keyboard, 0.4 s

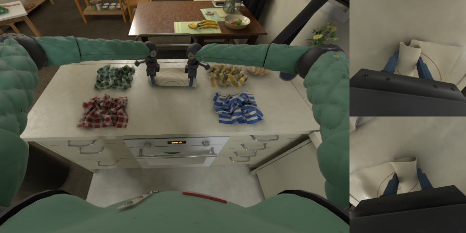R 107 640 722, 0 100 3, -9 3 -99, 47. L -138 642 744, 0 100 3, 9 -3 100, 47. Base. Head 0 55. Camera 1582, 0 82 57, 100 0 0

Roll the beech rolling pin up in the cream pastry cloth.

R> r1 w6 k13 j1 x8 L> r1 w6 k13 j1 x8
